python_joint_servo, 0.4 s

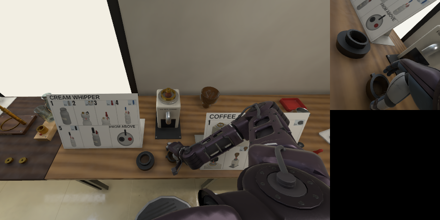R joints 55 54 -120 120 -10 -58 103, 336 -159 33, 0 1 -100, 98 19 0, 69, tips 13 -1 104, 20 80 105, 6 80 105, -8 35 54, -18 33 49. Torso joints 727. Base. Head -22 51. Camera 121 -31 702, 58 -23 -78, -37 -93 0
arm.servo_j([0.954, 0.942, -2.096, 2.097, -0.180, -1.017, 1.804])
arm.gripper.move(0.069)
arm.move_thumb(0.013, -0.001, 0.104)
arm.move_index(0.020, 0.080, 0.105)
arm.move_middle(0.006, 0.080, 0.105)
arm.move_ring(-0.008, 0.035, 0.054)
arm.move_little(-0.018, 0.033, 0.049)
torso.move(0.727)
base.move(0.000, 0.000, 0.000)
head.move(-0.381, 0.894)

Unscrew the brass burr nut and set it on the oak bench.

arm.servo_j([1.086, 1.051, -2.085, 2.272, -0.036, -1.106, 1.760])
arm.move_ring(-0.008, 0.034, 0.055)
arm.move_little(-0.018, 0.034, 0.049)
torso.move(0.726)
